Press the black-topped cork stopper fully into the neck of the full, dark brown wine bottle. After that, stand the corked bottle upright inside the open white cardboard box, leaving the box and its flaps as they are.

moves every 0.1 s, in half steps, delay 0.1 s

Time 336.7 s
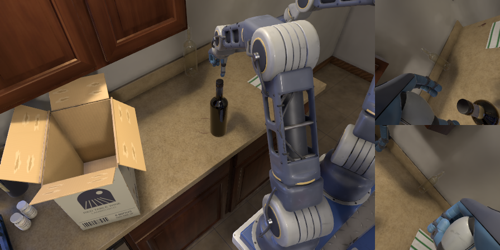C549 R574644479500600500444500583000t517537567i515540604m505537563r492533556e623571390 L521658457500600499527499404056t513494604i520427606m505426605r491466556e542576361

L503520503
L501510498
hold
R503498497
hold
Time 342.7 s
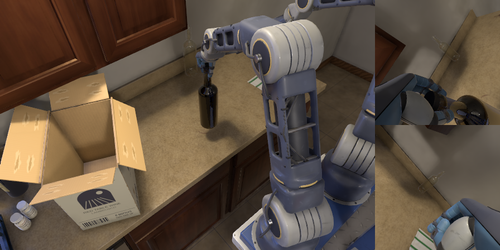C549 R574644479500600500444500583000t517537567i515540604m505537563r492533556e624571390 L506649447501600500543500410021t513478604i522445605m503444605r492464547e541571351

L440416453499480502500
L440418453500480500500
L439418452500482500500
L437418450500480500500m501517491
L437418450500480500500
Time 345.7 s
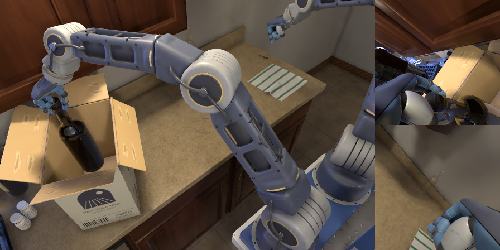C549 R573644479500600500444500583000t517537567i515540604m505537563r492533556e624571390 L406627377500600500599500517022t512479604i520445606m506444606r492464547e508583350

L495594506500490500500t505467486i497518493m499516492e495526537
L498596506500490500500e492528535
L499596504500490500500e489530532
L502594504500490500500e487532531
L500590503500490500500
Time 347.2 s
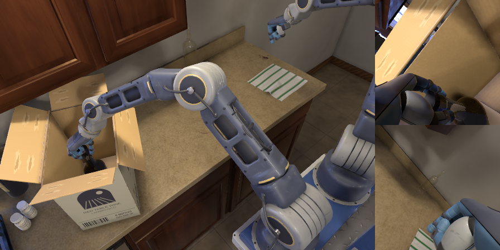C549 R574644479500600500444500583000t517537567i515540604m505537563r492533556e624571389 L404678379500600500595500530022t513479604i520445605m506444605r492464547e503600366

hold
L501492498500500500500
hold
hold
hold
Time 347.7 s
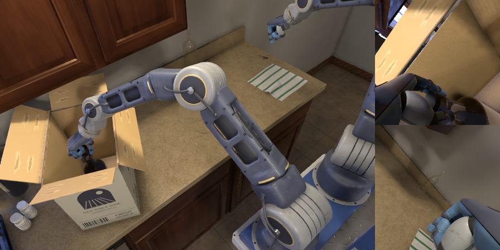C549 R574644479500600500444500583000t517537567i515540604m505537563r492533556e624571389 L404678379500600500595500530022t513479604i520445605m506444605r492464547e503600366

L501490498
hold
hold
hold
hold
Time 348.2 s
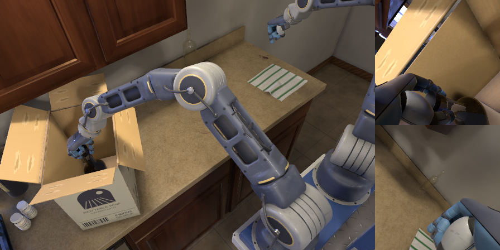C549 R574644479500600500444500583000t517537567i515540604m505537563r492533556e624571389 L404677379500600500595500530022t513479604i520445605m506444605r492464547e503600366

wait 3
Li497517494
L501498498t502480494i498510497m499509496
Lt500498500i500501500m500501500
Lt500502500i500498500m500498500
Lt500503500i500496500m501496500
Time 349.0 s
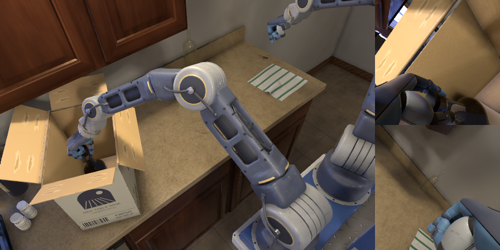C549 R574644479500600500444500583000t517537567i515540604m505537563r492533556e624571389 L404677379500600500595500530026t513482605i520444606m506443605r492464547e503600366

Lt500508499i500491499m501491499r500501502
Lt500515499i500485500m500483500r500501504
L503500497t500513499m499488500r500501504
Lt500506500m499494500r500501505
Lt500499500r500500502
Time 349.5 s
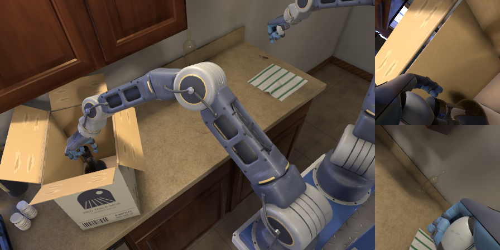C549 R574644479500600500444500583000t517537567i515540604m505537563r492533556e624571389 L404677379500600500595501530055t513496604i520429606m505428605r492466551e503600366

Lr500500503
Lr500500504
L503498497
L503488497r499500505
L503468497r499500505
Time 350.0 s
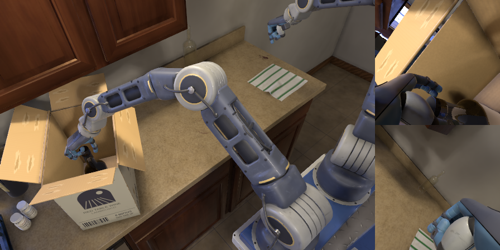C549 R574644479500600500444500583000t517537567i515540604m505537563r492533556e624571389 L404676379500600500595500530053t513493604i520428606m505428605r492466556e503599366

L501450498r500500501
L501440498500502500500r500500499
L503438497500504500500
L503438497501506498500
L501436496501506498500r500500499
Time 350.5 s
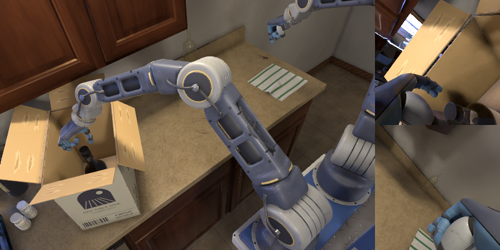C549 R574644479500600500444500583000t517537567i515540604m505537563r492533556e624571389 L404661379500600500596500527053t513493604i520428606m505428605r491466556e505593361

L502430494500506500500
L504426495500506500500
L505424494500508500500
L504422493500508500500
L504424493500506500500
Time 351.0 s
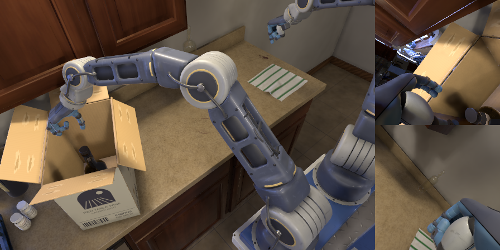C549 R574644479500600500444500583000t517537567i515540604m505537563r492533556e624571389 L405641378500600500598500521053t513493604i520428606m505428605r491466555e507587355

L504436493500506500500
L504456493
L504474495500502500500
hold
hold
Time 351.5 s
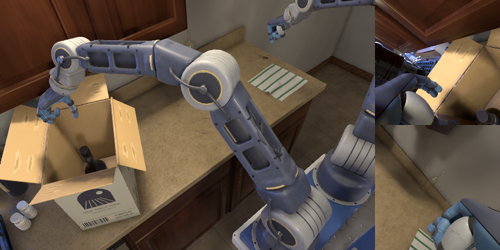C549 R574644479500600500444500583000t517537567i515540604m505537563r492533556e624571389 L405631377500600500598500518053t513493604i520428606m505428605r491466555e508584352

hold
hold
hold
hold
hold
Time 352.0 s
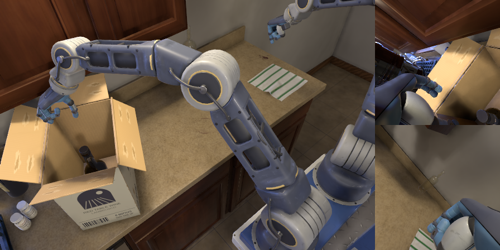C549 R574644479500600500444500583000t517537567i515540604m505537563r492533556e624571389 L405631377500600500598500518053t513493604i520428606m505428605r491466555e508584352

hold
hold
hold
hold
hold
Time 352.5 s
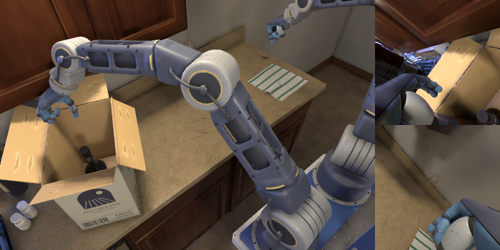C549 R574644479500600500444500583000t517537567i515540604m505537563r492533556e624571389 L405631377500600500598500518053t513493604i520428606m505428605r491466555e508585352

done
